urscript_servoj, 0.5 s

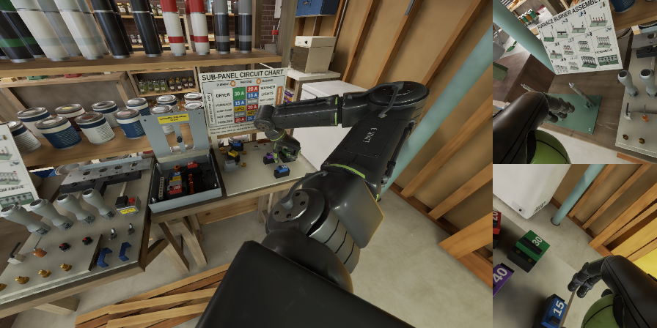R joints 47 116 -62 115 75 -99 136, 182 -609 942, 0 1 -100, -66 -75 0, 46, tips 15 16 124, 23 77 125, 6 77 125, -10 40 66, -22 39 59. L joints 101 30 -68 84 67 -96 49, 574 138 1146, 0 0 -100, -100 0 0, 96, tips 15 12 123, 21 -106 124, 4 -106 125, -13 -107 122, -28 -104 102. Torso joints 377. Base. Head -61 40. Camera 62 -76 1355, 37 -67 -64, -88 -48 0
servoj([0.8209, 2.0168, -1.0807, 2.0122, 1.3112, -1.7232, 2.3708]) # right
rq_move(134) # right
set_thumb([0.015, 0.016, 0.124]) # right
set_index([0.023, 0.077, 0.125]) # right
set_middle([0.006, 0.077, 0.125]) # right
set_ring([-0.010, 0.040, 0.066]) # right
set_little([-0.022, 0.039, 0.059]) # right
servoj([1.7710, 0.5222, -1.1820, 1.4673, 1.1733, -1.6756, 0.8503]) # left
rq_move(0) # left
set_thumb([0.015, 0.012, 0.123]) # left
set_index([0.021, -0.106, 0.124]) # left
set_middle([0.004, -0.106, 0.125]) # left
set_ring([-0.013, -0.107, 0.122]) # left
set_little([-0.028, -0.104, 0.102]) # left
set_torso([0.377])
set_base([0.000, 0.000, 0.0000])
set_head([-1.0660, 0.6971])

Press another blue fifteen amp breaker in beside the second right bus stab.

servoj([0.7864, 1.9685, -1.1753, 1.9957, 1.2624, -1.6300, 2.4409]) # right
rq_move(153) # right
set_thumb([0.015, 0.022, 0.124]) # right
set_index([0.023, 0.072, 0.125]) # right
set_middle([0.006, 0.072, 0.125]) # right
set_little([-0.021, 0.039, 0.059]) # right
set_base([0.000, 0.000, -0.0001])
